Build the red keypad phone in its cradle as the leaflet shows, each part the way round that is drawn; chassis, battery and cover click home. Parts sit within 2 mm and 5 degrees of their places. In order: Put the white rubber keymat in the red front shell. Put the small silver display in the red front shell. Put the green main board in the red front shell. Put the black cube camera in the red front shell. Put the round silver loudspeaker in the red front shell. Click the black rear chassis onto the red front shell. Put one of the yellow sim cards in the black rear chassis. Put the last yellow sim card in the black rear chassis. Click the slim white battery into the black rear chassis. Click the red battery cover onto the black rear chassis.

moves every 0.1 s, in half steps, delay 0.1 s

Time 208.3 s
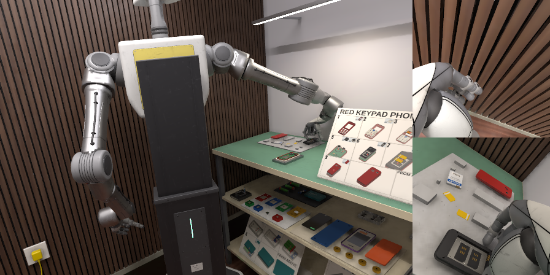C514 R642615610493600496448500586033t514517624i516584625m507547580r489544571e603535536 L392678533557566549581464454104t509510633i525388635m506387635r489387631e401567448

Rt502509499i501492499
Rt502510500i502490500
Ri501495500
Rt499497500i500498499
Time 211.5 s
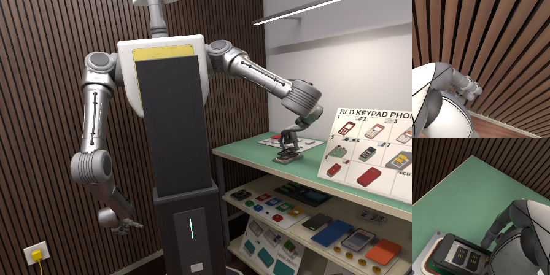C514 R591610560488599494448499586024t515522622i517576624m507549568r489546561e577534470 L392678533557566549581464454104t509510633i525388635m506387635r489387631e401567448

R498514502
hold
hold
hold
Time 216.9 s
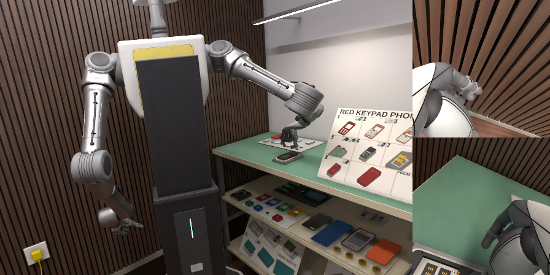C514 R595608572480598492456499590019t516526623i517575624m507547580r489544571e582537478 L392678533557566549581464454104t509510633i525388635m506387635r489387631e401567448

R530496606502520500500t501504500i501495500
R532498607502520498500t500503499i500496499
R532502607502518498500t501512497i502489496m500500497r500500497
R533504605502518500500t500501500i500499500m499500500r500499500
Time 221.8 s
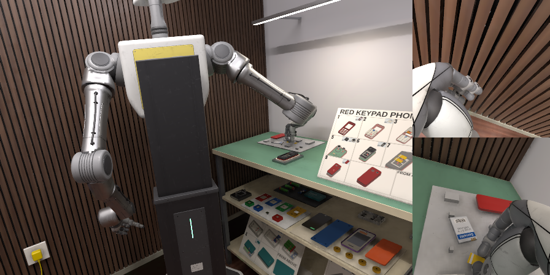C514 R610615618478597501488497599001t517537623i519562624m507547575r489544567e590551515 L392678533557566549581464454104t509510633i525388635m506387635r489387631e401567448

R476480444503530488500
R471484434503534486500e434528407
R471488430501536484500e416540414
R471492432501536484500
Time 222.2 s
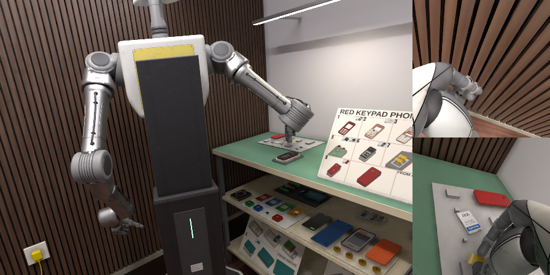C514 R606612606487599506509495599001t517537623i519562624m507547575r489544567e582554499 L392678533557566549581464454104t509510633i525388635m506387635r489387631e401567448

R471494434499536484500
R469498432497538484500
R469496434497538484500
R469496432495538484500e388532464
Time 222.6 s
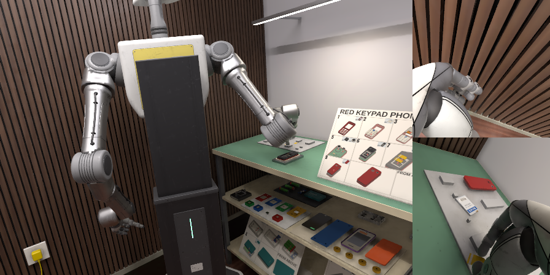C514 R601610592500600507535493594001t517537623i519562624m507547575r489544567e561563486 L392678533557566549581464454104t509510633i525388635m506387635r489387631e401567448

R469496434493538483500e411512462
R471498434493536485500e427500461
R473498434491536485500e436494463
R475500434491538485500e442490466
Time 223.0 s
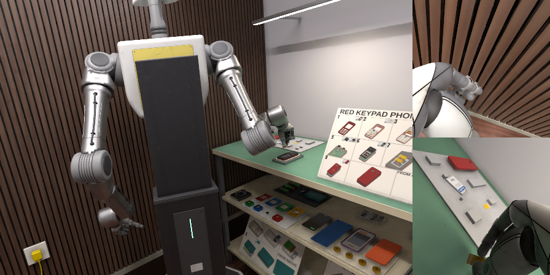C514 R595609578512599502557491581001t517537623i519562624m507547575r489544567e541566477 L392678533557566549581464454104t509510633i525388635m506387635r489387631e401567448

R475500436491538487500e450488470
R472500438489536487500e458488475
R472502440489536489500e470488478
R476504446489534489500e481488483
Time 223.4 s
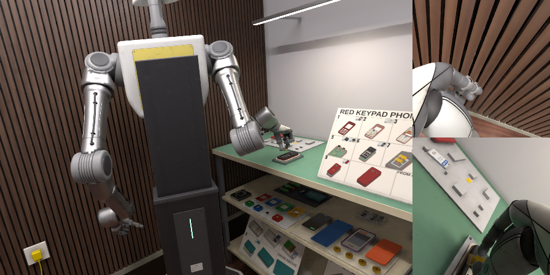C514 R590609564521597492576489564001t517537623i519562624m507547575r489544567e530564471 L392678533557566549581464454104t509510633i525388635m506387635r489387631e401567448

R483510463490524493500e495492490
R491514481494512498500e502494494
R496512494496506500500e504498498
Re504500500
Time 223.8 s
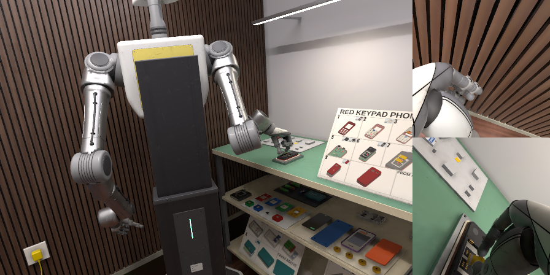C514 R588611556523596484584488553001t517537623i519562624m507547575r489544567e527562468 L392678533557566549581464454104t509510633i525388635m506387635r489387631e401567448

R498500502498500500500
hold
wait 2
R500502502
R502502502
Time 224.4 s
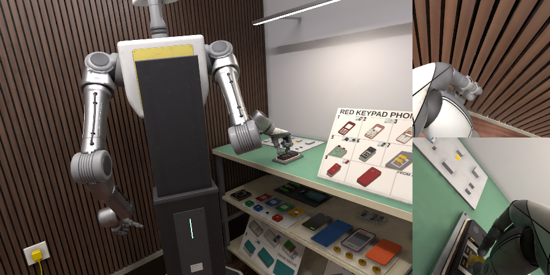C514 R587611556523596483584489552001t517537623i519562624m507547575r489544567e528562468 L392678533557566549581464454104t509510633i525388635m506387635r489387631e401567448

hold
hold
hold
R498502500508502507500e513486485
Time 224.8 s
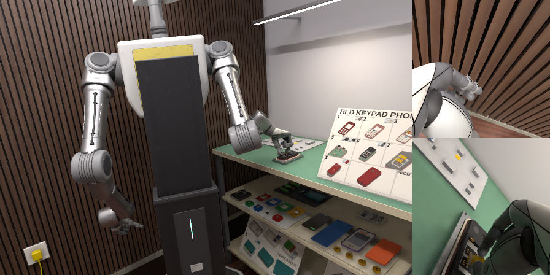C514 R588611556523596483584489552001t517537623i519562624m507547575r489544567e528562468 L392678533557566549581464454104t509510633i525388635m506387635r489387631e401567448

R500504500515502511500e528470472
R502504498519502513500e534460466
R502504496519502513500e532460468
R500502498513502509500
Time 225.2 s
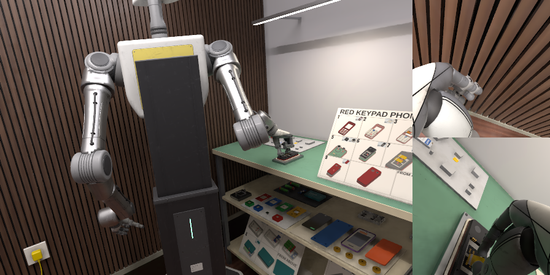C514 R588612556516599493586490550001t517537623i519562624m507547575r489544567e532557464 L392678533557566549581464454104t509510633i525388635m506387635r489387631e401567448

hold
hold
hold
R500502502500500502500
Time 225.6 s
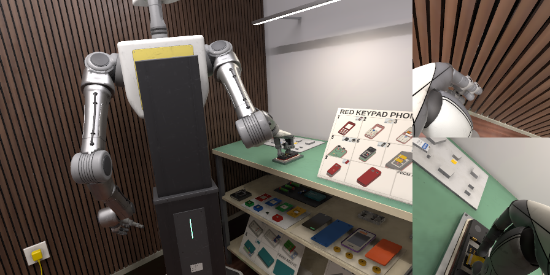C514 R587612556513599497587490549001t517537623i519562624m507547575r489544567e534554461 L392678533557566549581464454104t509510633i525388635m506387635r489387631e401567448

R502506502
R502508502502500504500
R500506502
R498502502
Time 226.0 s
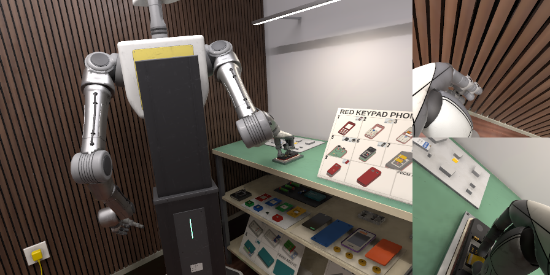C514 R588614556511599498587492549001t517537623i519562624m507547575r489544567e535554462 L392678533557566549581464454104t509510633i525388635m506387635r489387631e401567448

R496500502
R496500504
R496500502e504496498
R496500502e512492497
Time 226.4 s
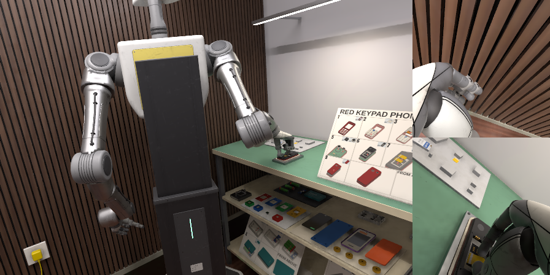C514 R587614556511599498587492549001t517537623i519562624m507547575r489544567e535554462 L392678533557566549581464454104t509510633i525388635m506387635r489387631e401567448

R496500502500500502500e518490495
R498502504498500506500i500498500e526492500
R502502506493500510500t500501500
R504502506493500512500
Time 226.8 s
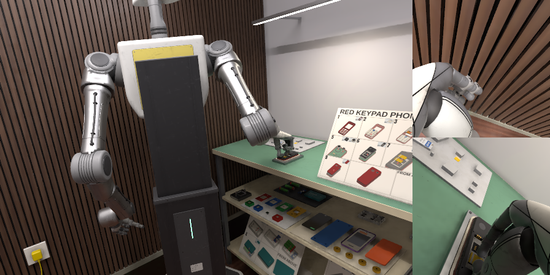C514 R587614556508600497587494549000t518539622i519560623m507547575r489544567e538552461 L392678533557566549581464454104t509510633i525388635m506387635r489387631e401567448

R504500506493500512500t500501500
Ri500499500
R500498502t500501500
R498500500498500500500
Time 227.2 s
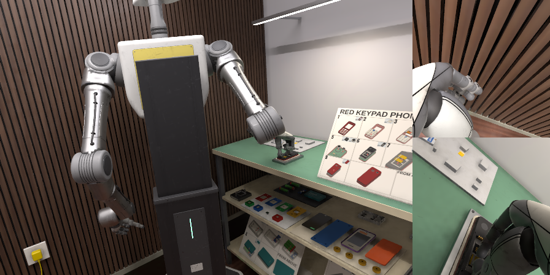C514 R587614557502600493587502549000t518540622i519559623m507547575r489544567e544552463 L392678533557566549581464454104t509510633i525388635m506387635r489387631e401567448

Rt500502500i500498500m499500505r500499504
Rt501504500i501496500
R500498502t500498500i500504500m500500502
Rt499494500i499508500m500501502
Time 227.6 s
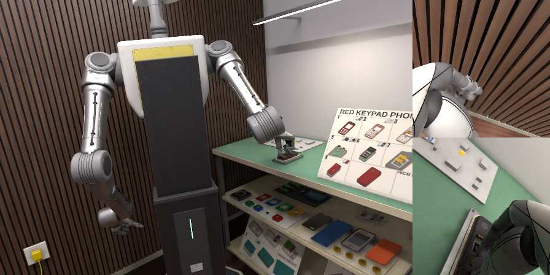C514 R587614557502600493587502549000t518542622i520557624m507546579r489543571e545552463 L392678533557566549581464454104t509510633i525388635m506387635r489387631e401567448

hold
hold
hold
hold
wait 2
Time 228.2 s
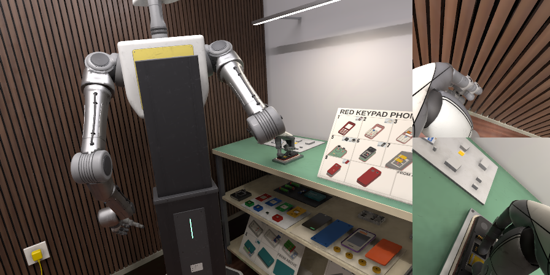C514 R587614557502600493587502549004t517536622i519565624m507547580r489543571e545552463 L392678533557566549581464454104t509510633i525388635m506387635r489387631e401567448

R500498502
R502486496
R505474490
R503478492
hold
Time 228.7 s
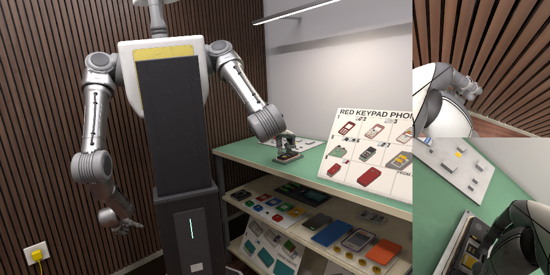C514 R588611555502600493587502549004t517536622i519565624m507547580r489543571e545550462 L392678533557566549581464454104t509510633i525388635m506387635r489387631e401567448

hold
hold
R498502504502498506500t499496500i499504500
R496506504503496514500
R494506504504494522500i499504500
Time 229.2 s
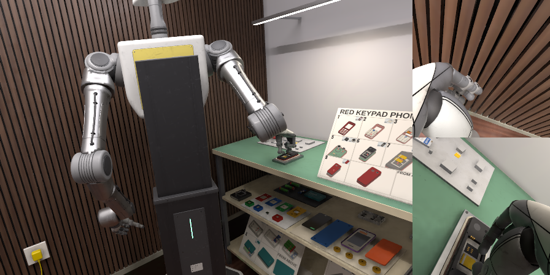C514 R588611555500600493587503550005t517535622i519566624m507547580r489543571e546549461 L392678533557566549581464454104t509510633i525388635m506387635r489387631e401567448

R492508503504494526500
R492506505504494524500
R494504504503496520500
R494504504501498512500
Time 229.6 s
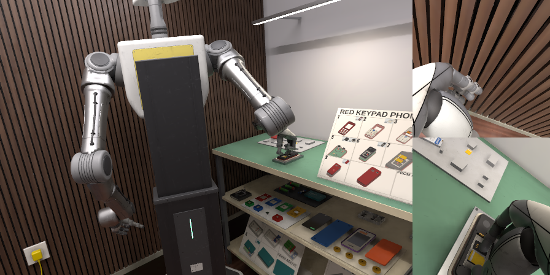C514 R586613556484599496583516554010t517532622i518570624m507547580r489543571e552544460 L392678533557566549581464454104t509510633i525388635m506387635r489387631e401567448

R496506504
R500508504
R500508502
hold
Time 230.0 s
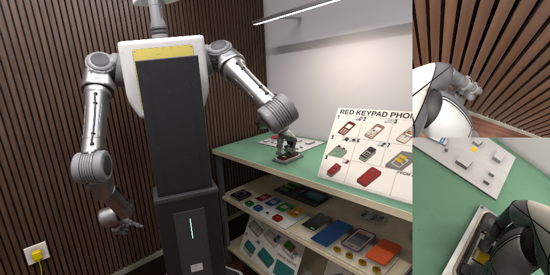C514 R585614556479598496582520554010t517532622i518570624m507547580r489543571e554543460 L392678533557566549581464454104t509510633i525388635m506387635r489387631e401567448

R496500500
R494500500
R494500500
R496500500
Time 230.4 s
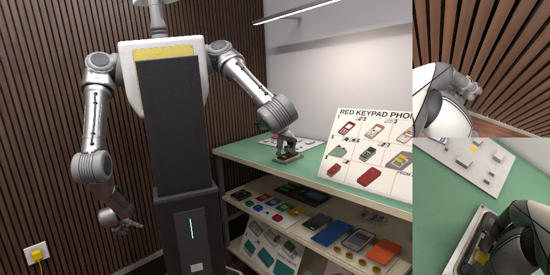C514 R585614556479598496582520554010t517532622i518570623m507547580r489543571e553543460 L392678533557566549581464454104t509510633i525388635m506387635r489387631e401567448

R496500500
R496500500
Ri500500501
R500494498
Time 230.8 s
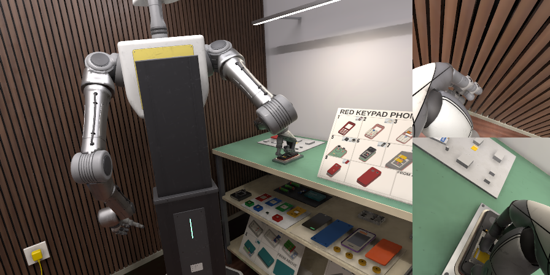C514 R584614556479598496582520554010t517532622i518570623m507547580r489543571e553543460 L392678533557566549581464454104t509510633i525388635m506387635r489387631e401567448

R500488498
R500482498
R502482498i500500499
hold
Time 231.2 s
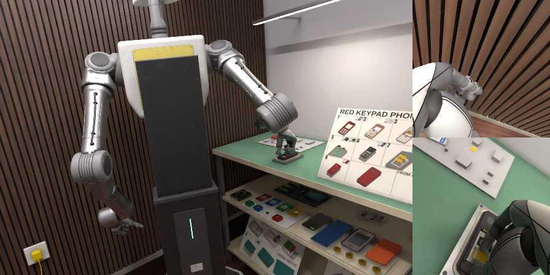C514 R584612555479598496582520554011t517532622i518570624m507547580r489543571e553542459 L392678533557566549581464454104t509510633i525388635m506387635r489387631e401567448

R500496502
hold
hold
R507490515502510500500e505510510
R516484531504522498500e504528524
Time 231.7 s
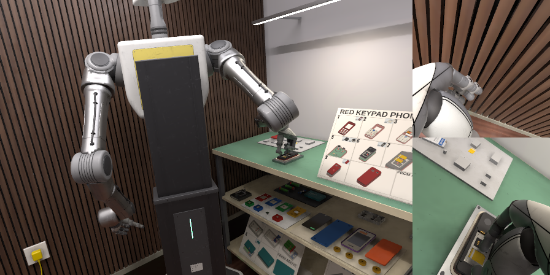C514 R584611555479598496582520554011t517532622i518570623m507547580r489543571e554541458 L392678533557566549581464454104t509510633i525388635m506387635r489387631e401567448

R521482546504532496500
R524486552504538496500
R528490554504540496500
R532494554504540494500
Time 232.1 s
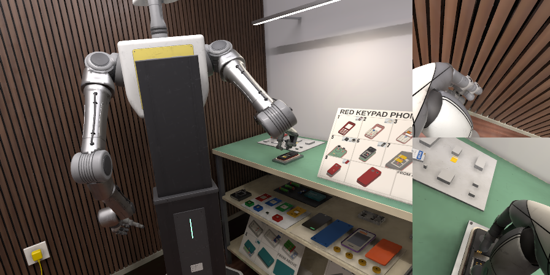C514 R589608563480598504591517537011t517532622i518570623m507547580r489543571e554550466 L392678533557566549581464454104t509510633i525388635m506387635r489387631e401567448

R530496556505540492500
R530496558505542492500
R530498558503542492500e506558589
R530498560503540492500
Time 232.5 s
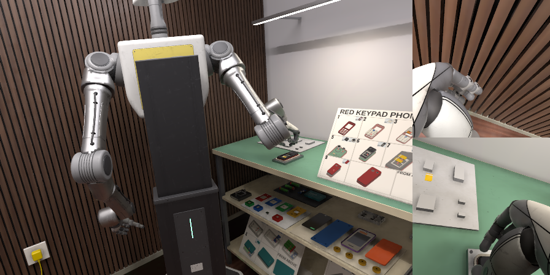C514 R596607574486598513599513510011t517532622i518570623m507547580r489543571e553564481 L392678533557566549581464454104t509510633i525388635m506387635r489387631e401567448

R530498560501540492500
R528498560501540492500
R526498558501540492500
R524500556501542492500
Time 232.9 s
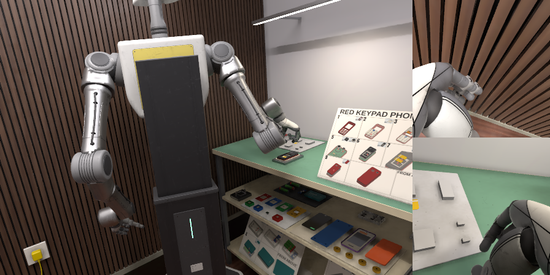C514 R603607587495598517598509481011t517532622i518570623m507547580r489543571e555574500 L392678533557566549581464454104t509510633i525388635m506387635r489387631e401567448

R524504556501542492500e503526598
R526504558501540492500
R528504558499540490500
R528504558499540492500
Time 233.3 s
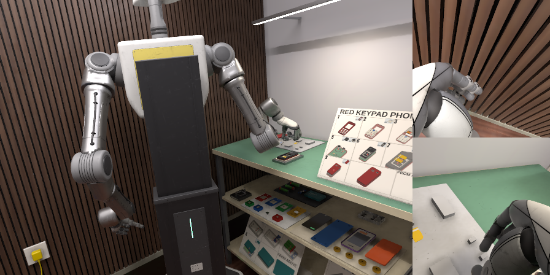C514 R609607598505598518588504453011t517532622i518570623m507547580r489543571e555579521 L392678533557566549581464454104t509510633i525388635m506387635r489387631e401567448

R526504558499540492500
R526506556499540492500
R526512554497540492500
R526516550497536492500e505482593
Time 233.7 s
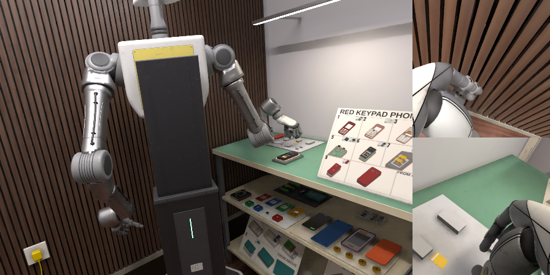C514 R615609610515598514571500430011t517532622i518570623m507547580r489543571e555580543 L392678533557566549581464454104t509510633i525388635m506387635r489387631e401567448

R519522537498524494500
R509528519500514496500
R502518504
R498504498
